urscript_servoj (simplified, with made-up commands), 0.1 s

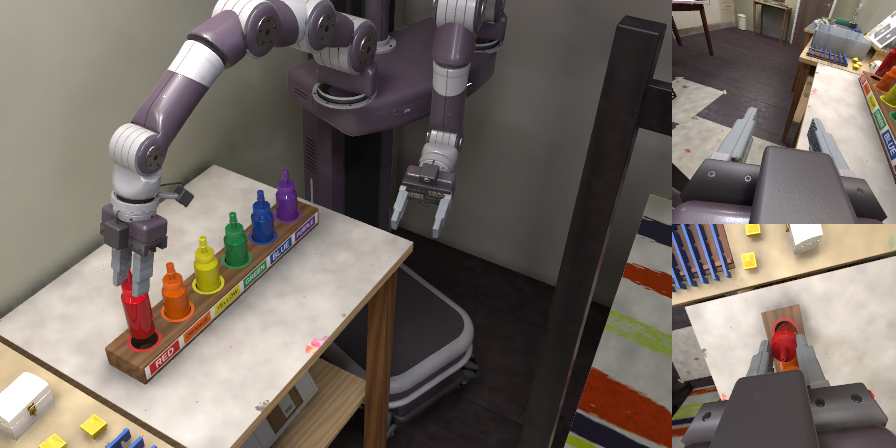R joints 73 55 4 59 -1 47 1, 233 -765 168, 6 -25 -97, -96 -28 1, 32. L joints -56 52 30 101 -2 -78 0, 346 -252 100, 51 -82 -26, -85 -53 0, 68. Torso joints 720. Base. Camera 1146 -1083 997, -61 49 -62, 63 78 0
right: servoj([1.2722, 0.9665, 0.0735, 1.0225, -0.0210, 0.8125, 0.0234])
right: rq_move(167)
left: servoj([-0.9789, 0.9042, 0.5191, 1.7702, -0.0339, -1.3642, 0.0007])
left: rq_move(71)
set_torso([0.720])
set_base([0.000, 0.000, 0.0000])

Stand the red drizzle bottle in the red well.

right: servoj([1.2729, 0.9706, 0.0762, 1.0209, -0.0246, 0.8038, 0.0251])
right: rq_move(194)
left: servoj([-0.9790, 0.9043, 0.5195, 1.7702, -0.0334, -1.3651, 0.0007])
set_base([0.000, 0.000, -0.0001])
